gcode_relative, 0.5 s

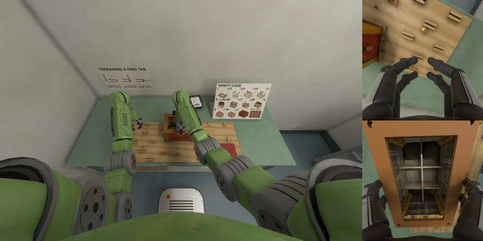R 569 3 149, 0 0 -100, -100 0 0, 126, tips 19 -85 139, 18 85 139, -18 85 139, -18 -85 139. L 519 303 186, 0 0 -100, -35 94 0, 19, tips 18 17 147, 18 -18 147, -18 -18 147, -18 17 147. Base. Head 0 56. Camera 106 2 873, 56 0 -83, 0 -100 0

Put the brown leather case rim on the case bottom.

T1 G91 G1 X0.4 Y-1.0 Z-4.6
T1 M100 (index) 0.0 1.0 0.0
T1 M100 (middle) 0.0 1.0 0.0
T1 M100 (ring) 0.0 -1.0 0.0
T2 G91 G1 X0.0 Y0.0 Z0.0 A0.0 B0.0 C0.0 S18.9
